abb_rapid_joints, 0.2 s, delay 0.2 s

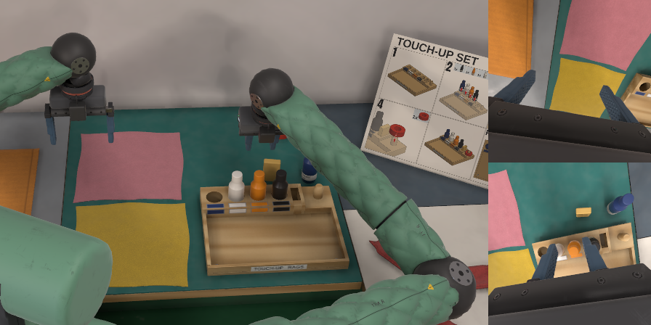R joints 59 61 -43 110 -111 97 -142, 784 -425 993, 34 0 -94, 0 -100 0, 43. L joints 87 21 -75 92 -93 103 -110, 799 -39 1017, 0 0 -100, 0 -100 0, 110. Torso joints 583. Base. Camera -585 -182 2127, 75 -11 -65, -11 -99 5
T_ROB_R: MoveAbsJ [59.2,60.6,-43.3,109.8,-111.4,96.8,-141.8], vmax, fine, tool0;
T_ROB_R: g_MoveTo 43.0;
T_ROB_L: MoveAbsJ [87.3,21.5,-75.4,92.0,-92.6,103.5,-110.2], vmax, fine, tool0;
T_ROB_L: g_MoveTo 110.0;
Set_torso [582.8];
Set_base [0.0,0.0,0.0];

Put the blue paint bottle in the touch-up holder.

T_ROB_R: MoveAbsJ [59.8,62.8,-42.9,101.1,-110.9,93.5,-151.5], vmax, fine, tool0;
T_ROB_R: g_MoveTo 51.0;
T_ROB_L: MoveAbsJ [87.2,21.6,-75.4,92.1,-92.6,103.4,-110.2], vmax, fine, tool0;
Set_base [0.1,0.0,0.0];
